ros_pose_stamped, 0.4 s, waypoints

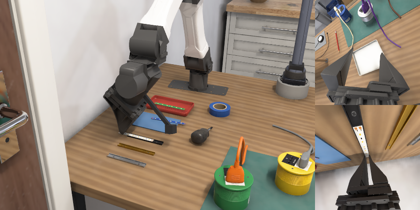R 417 -414 795, 0 -59 -81, 100 -4 2, 9. L 296 299 905, 73 -10 -67, -53 -70 -48, 75. Camera 1135 -68 1282, -84 -29 -46, -33 94 0
right_pose: {position: {x: 0.4168, y: -0.4141, z: 0.7946}, orientation: {x: 0.686, y: 0.657, z: -0.216, w: 0.224}}
right_gripper: {position: 0.0089}
left_pose: {position: {x: 0.2956, y: 0.2989, z: 0.9050}, orientation: {x: -0.835, y: 0.371, z: -0.390, w: 0.112}}
left_gripper: {position: 0.0750}

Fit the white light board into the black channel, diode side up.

right_pose: {position: {x: 0.4136, y: -0.4139, z: 0.7937}, orientation: {x: 0.682, y: 0.661, z: -0.231, w: 0.210}}
right_gripper: {position: 0.0238}
left_pose: {position: {x: 0.2956, y: 0.2988, z: 0.9050}, orientation: {x: -0.835, y: 0.371, z: -0.390, w: 0.112}}
